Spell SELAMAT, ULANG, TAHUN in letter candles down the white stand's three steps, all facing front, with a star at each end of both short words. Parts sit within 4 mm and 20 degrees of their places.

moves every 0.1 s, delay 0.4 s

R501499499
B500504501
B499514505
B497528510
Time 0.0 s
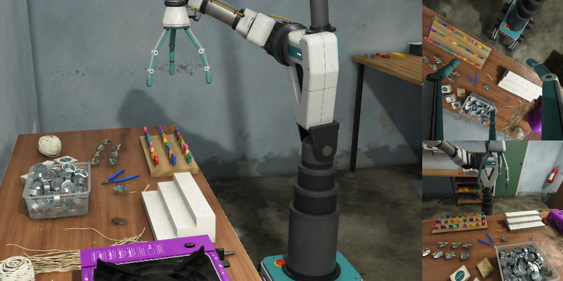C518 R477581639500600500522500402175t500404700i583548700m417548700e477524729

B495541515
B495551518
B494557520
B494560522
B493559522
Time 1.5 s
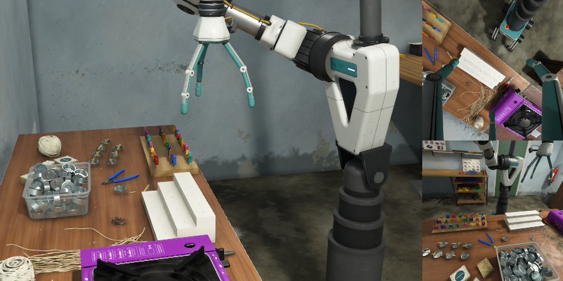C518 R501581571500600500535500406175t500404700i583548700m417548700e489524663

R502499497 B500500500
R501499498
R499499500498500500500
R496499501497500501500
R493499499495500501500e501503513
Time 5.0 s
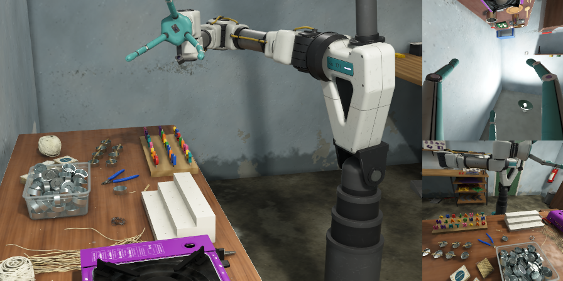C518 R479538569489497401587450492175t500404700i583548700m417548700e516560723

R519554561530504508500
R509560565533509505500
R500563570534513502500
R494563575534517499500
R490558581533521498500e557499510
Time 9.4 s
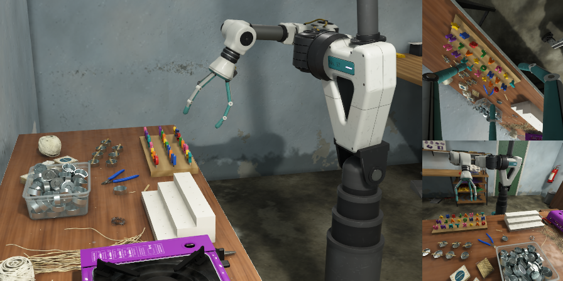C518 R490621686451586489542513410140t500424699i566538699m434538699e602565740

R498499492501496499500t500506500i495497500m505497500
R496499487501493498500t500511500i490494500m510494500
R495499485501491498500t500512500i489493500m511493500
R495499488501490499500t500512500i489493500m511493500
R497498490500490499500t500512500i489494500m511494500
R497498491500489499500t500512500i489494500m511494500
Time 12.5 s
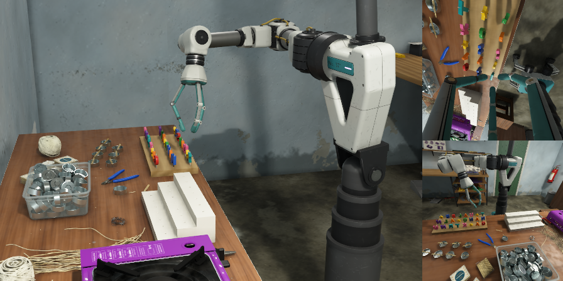C518 R485629670494593465600504494029t500479699i518510700m482510700e564564743

R501507498501495499500
R501507499500496500500
R501508499500498500500
R501511499
R501515499
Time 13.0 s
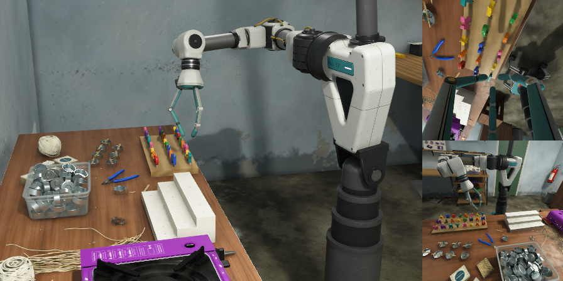C518 R485633669499594466600502505029t500479699i518510700m482510700e561563743

R501514499
R502510500
hold
hold
hold
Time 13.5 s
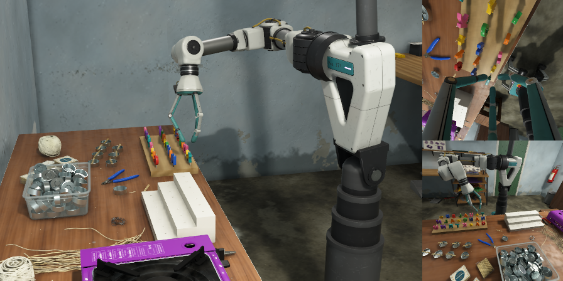C518 R485638669501594466600502508029t500479699i518510700m482510700e559563743

R501499499
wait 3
R500510499t500505500i495497500m505497500
R500520499
R500524499t500505500i495497500m505497500
R500520500t500505500i495497500m505497500e496504499
R501511500t500505500i495497500m505497500
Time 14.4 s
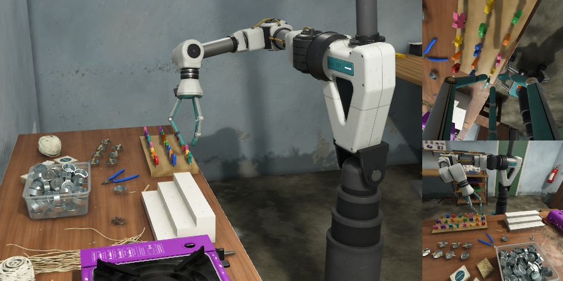C518 R485640669501594466600502508029t500479699i518510700m482510700e559563743

Rt500499500i495497500m505497500
R502501499t500499500i495497500m501500500
Ri495497500
R501499499i495497500
Rt500505498i496497498m506496498
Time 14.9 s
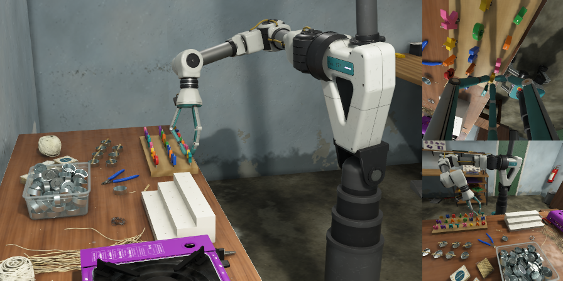C518 R484648669501594466600502508012t500486700i510506700m490506700e558564742

Rt500510497i492494496m511493496
Rt500513495i489491493m515491493
Rt500512496m512492495
Rt500512496i488491494
Rt500511497i488490494m510492496
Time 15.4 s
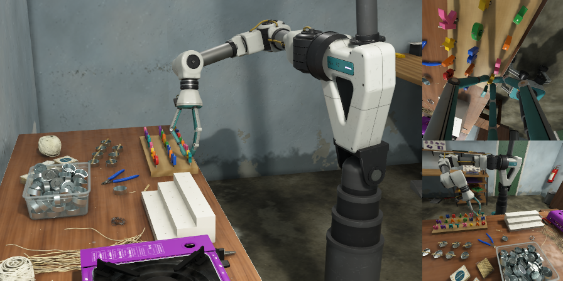C518 R484648669501594466600502508007t500485699i504504700m493504699e558564742

Rm512492495
R501496499
R501492499
R500484498
R500477495
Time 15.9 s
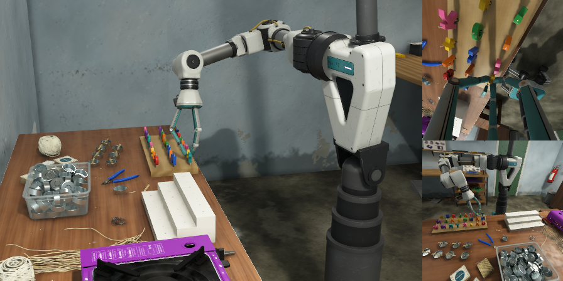C518 R484648669501594466600502508004t500486699i504503699m495504699e558564742

R498472491500497500500i489490494
R496472486500491500500
R493475481500483500500
R491479477500474500500
R490484474500467500500
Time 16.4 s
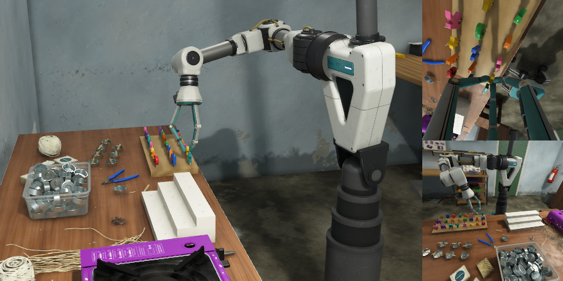C518 R484643669501594466600502508004t500486699i504503699m495504699e557564742

R489487471500462500500
R488491470500460500500
R487493469500459500500
R487495468500459500500
R487497468500458500500e445498465
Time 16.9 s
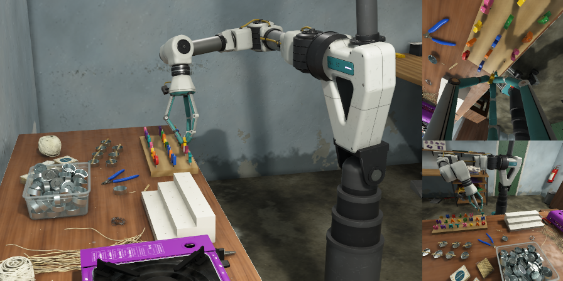C518 R481635661509594467594502534004t500486699i505503699m496504699e546564739

R488498467500458500500
R488498466500459501500
R488498466500459501500
R489498466500459500500
R489499465500459500500
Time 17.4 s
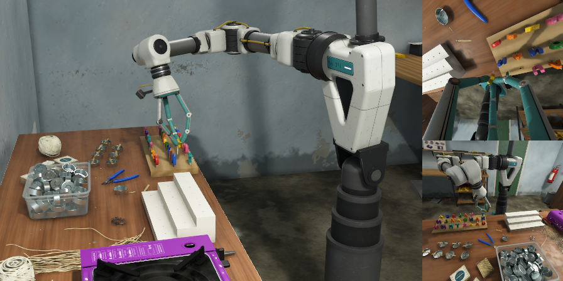C518 R476633648528594480553502585004t500486699i505503699m496504699e517564724

R490499464500459500500
R490499464500458501500i490490495
R491498464500458501500
R491498464500458500500e474494452
R492498464500459500500
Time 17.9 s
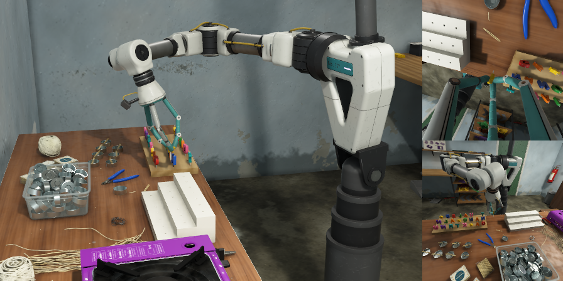C518 R471633635535594500495502600004t500486699i505503699m496504699e498563705

R492499464500459500500
R493499464500459500500e483485454
R493499465500458500500e486483456
R494498465500458500500e489485460
R495500465499458500500e491491462
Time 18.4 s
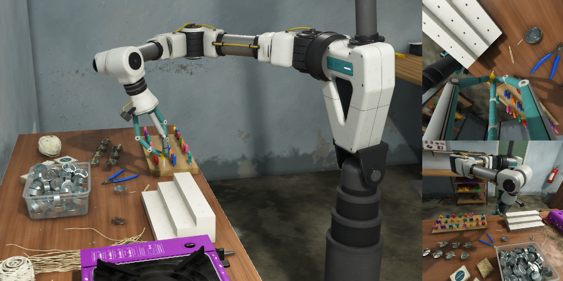C518 R466632621529594519439503579004t500486699i505502699m496504699e486561684

R495502465499459500500
R495505468499460500500
R497511471500462500500
R499516478500467500500
R501520487500474501500
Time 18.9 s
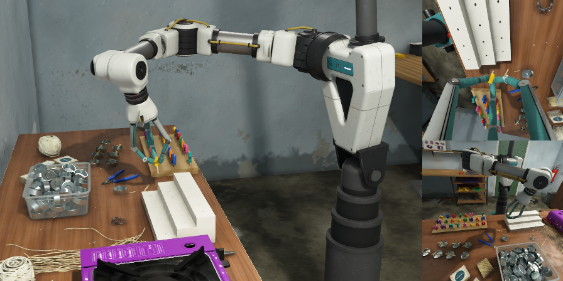C518 R462633607513594532404503529004t500486699i505502699m496504699e481555666

R502517495500483501500
R502512498
R501507499
hold
hold
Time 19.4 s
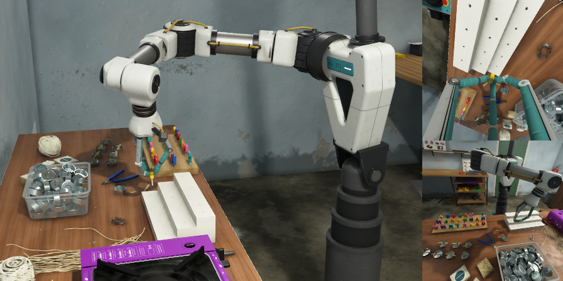C518 R459638598497594535401503483004t500486699i505502699m496504699e480556659

hold
hold
hold
hold
hold
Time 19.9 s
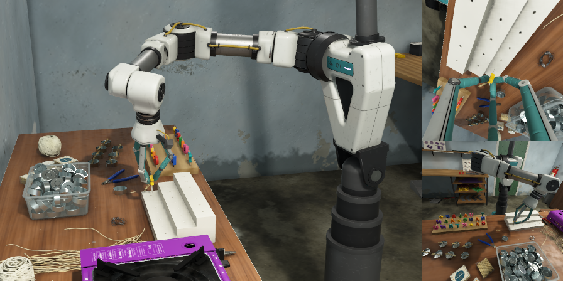C518 R459642598494594534403503476004t500486699i505502699m496504699e480557659

R501499500
hold
R501499501
hold
hold
R502499500
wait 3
R501500499500501501500
R500502499500504503500
R500505499500505505500
R501506499500504504500
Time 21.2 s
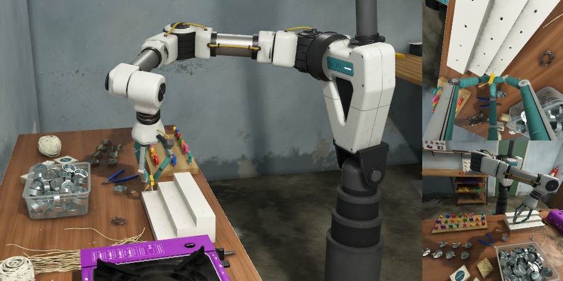C518 R459642598494594534403503476004t500486699i505502699m496504699e480557659

R501505500
R501504500
R501504500
R501505499
R501505499
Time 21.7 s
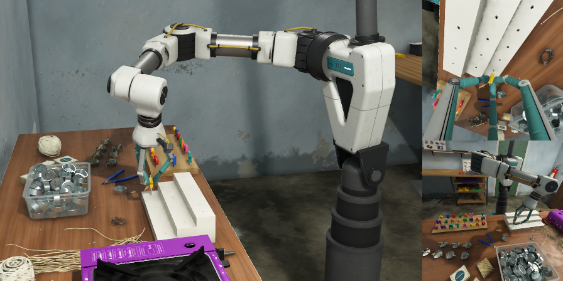C518 R459644598492594534402498481004t500486699i505502699m496504699e480558659

R501504499
R501503500
hold
hold
hold
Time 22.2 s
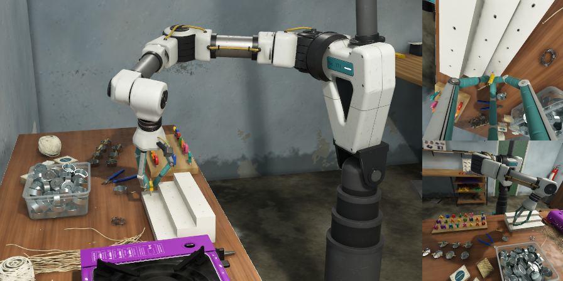C518 R459646598492594534402498481004t500486699i505502699m496504699e480559659

Rt499510497i491491496m509493496
Rt500504498i496496498m504497498
Rt500499500i501500500m499500500
Rt500499500i501501500m499501500
Rt500499500i501501500m499501500
